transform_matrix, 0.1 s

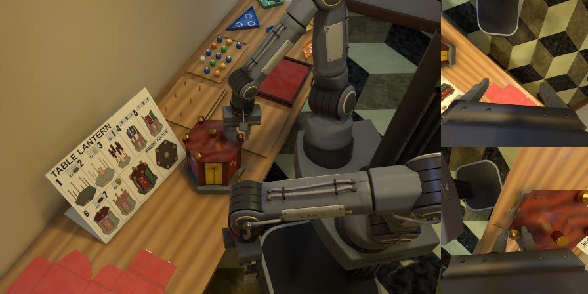R 337 -207 1004, 0 0 -100, 99 -11 0, 30. L 435 222 1124, 0 0 -100, 0 100 0, 110. Base. Camera 556 573 1987, -12 -60 -79, -98 20 0
right matrix: 0.109 0.994 0.002 0.337 0.994 -0.109 -0.001 -0.207 0.000 0.002 -1.000 1.004; gripper: 0.030
left matrix: -1.000 0.000 -0.002 0.435 0.000 1.000 -0.001 0.222 0.002 -0.001 -1.000 1.124; gripper: 0.110
base: 0.000 0.000 0.000

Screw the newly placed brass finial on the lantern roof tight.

right matrix: -0.371 0.929 0.001 0.336 0.929 0.371 0.000 -0.207 0.000 0.001 -1.000 1.003; gripper: 0.038
left matrix: -1.000 0.000 -0.001 0.435 0.000 1.000 0.000 0.222 0.001 0.000 -1.000 1.124
